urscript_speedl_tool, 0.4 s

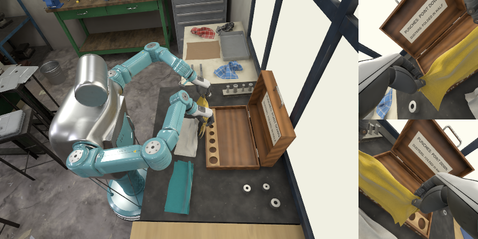R 32 842 658, 2 100 0, 100 -2 -4, 0, tips 17 45 122, 22 57 125, 5 54 125. L 39 843 856, 2 100 0, -100 2 5, 0, tips 19 -44 122, 21 -58 126, 4 -51 124. Base. Camera 1005, -9 77 63, 99 12 0

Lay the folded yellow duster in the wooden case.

speedl(in_tool([0.000, 0.000, 0.000, 0.00, 0.00, 0.00]), a=5) # right
rq_move(255) # right
set_thumb([0.000, 0.000, 0.000]) # right
set_index([0.000, 0.000, 0.000]) # right
set_middle([0.000, 0.000, 0.000]) # right
speedl(in_tool([0.000, 0.000, 0.000, 0.00, 0.00, 0.00]), a=5) # left
rq_move(255) # left
set_thumb([0.000, 0.000, 0.000]) # left
set_index([0.000, 0.000, 0.000]) # left
set_middle([0.000, 0.000, 0.000]) # left
set_base([0.053, -0.122, 0.006])
